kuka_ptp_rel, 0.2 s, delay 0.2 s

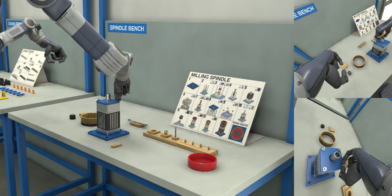R joints 27 45 -78 66 58 -46 -21, 544 -32 1008, -1 0 -100, 61 80 -1, 0, tips 17 37 105, 21 56 107, 6 43 67, -10 40 59, -21 40 54. L joints 76 38 -52 88 65 -86 -21, 462 352 1152, -8 -33 -94, -97 25 -1, 8, tips 18 -30 106, 18 -64 108, 6 -44 74, -10 -40 66, -21 -39 59. Torso joints 843. Base. Camera -478 -1222 1382, 70 68 -22, 70 -71 1

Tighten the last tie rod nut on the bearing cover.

R: PTP_REL {A1 -5.45, A2 -4.68, A3 5.38, A4 1.97, A5 -20.10, A6 -8.06, A7 25.21}
R: SET_index({index_x 0.3, index_y -1.9, index_z 0.2})
R: SET_middle({middle_x -0.8, middle_y 1.0, middle_z -1.0})
R: SET_little({little_x -0.6, little_y 1.0, little_z -1.7})
L: PTP_REL {A1 -0.06, A2 0.04, A3 0.01, A4 -0.11, A5 0.01, A6 0.04, A7 -0.02}
L: GRIP(8.6)
